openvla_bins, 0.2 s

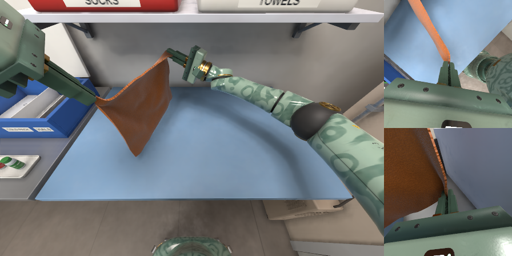R -78 -268 460, -88 -47 0, 32 -62 -72, 3. L -192 -58 230, 23 38 90, 49 75 -44, 3. Base. Head 0 50. Camera 1230, 0 -64 -77

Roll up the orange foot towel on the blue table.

109 121 132 138 135 133 0 139 134 135 131 131 134 0 128 128 128 128 128
